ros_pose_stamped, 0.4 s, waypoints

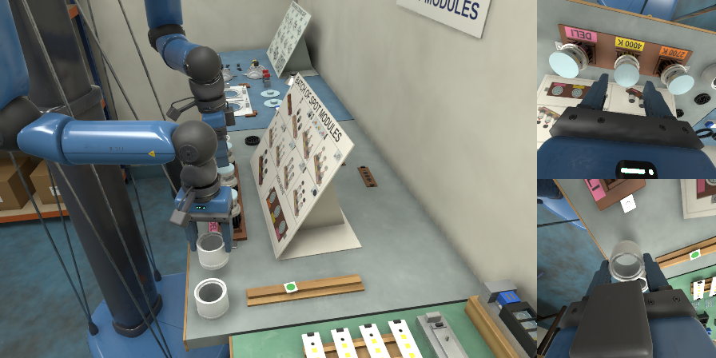R 332 -152 84, 0 0 -100, 96 27 0, 58. L 243 87 138, 7 4 -100, -47 88 0, 61. Base. Camera 654 -628 605, -31 77 -56, 93 35 -4
right_pose: {position: {x: 0.3318, y: -0.1518, z: 0.0844}, orientation: {x: 0.605, y: 0.796, z: 0.000, w: 0.003}}
right_gripper: {position: 0.0584}
left_pose: {position: {x: 0.2429, y: 0.0869, z: 0.1382}, orientation: {x: -0.242, y: 0.969, z: 0.010, w: 0.039}}
left_gripper: {position: 0.0613}
base: {forward: 0.0000, left: 0.0000, turn_left: 0.000}

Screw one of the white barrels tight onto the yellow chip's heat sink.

right_pose: {position: {x: 0.3293, y: -0.1600, z: 0.0903}, orientation: {x: 0.605, y: 0.796, z: -0.001, w: 0.003}}
right_gripper: {position: 0.0513}
left_pose: {position: {x: 0.2430, y: 0.0869, z: 0.1379}, orientation: {x: -0.242, y: 0.969, z: 0.010, w: 0.039}}
base: {forward: 0.0001, left: -0.0001, turn_left: 0.000}
